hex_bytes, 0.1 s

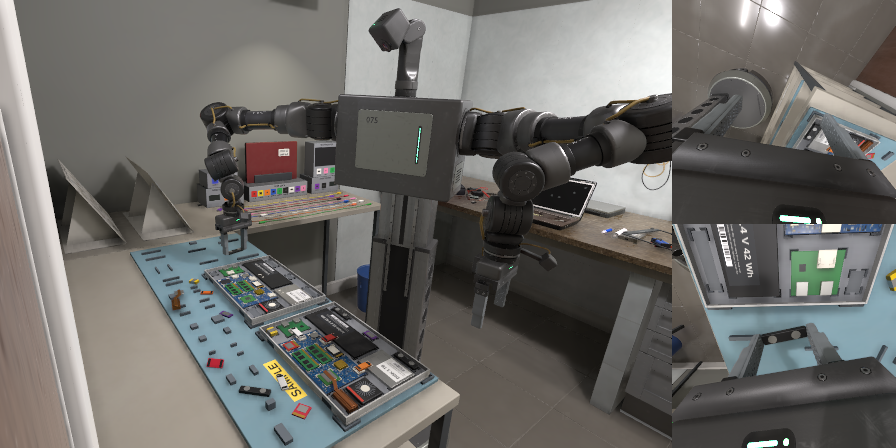R -314 502 1198, 0 100 0, -65 0 -76, 61. L 340 411 708, 0 100 0, -68 0 -74, 110. Base. Camera 570, 2 32 95, 100 -5 0

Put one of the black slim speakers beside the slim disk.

9838287FF80680065B856800800800800800800000800800800
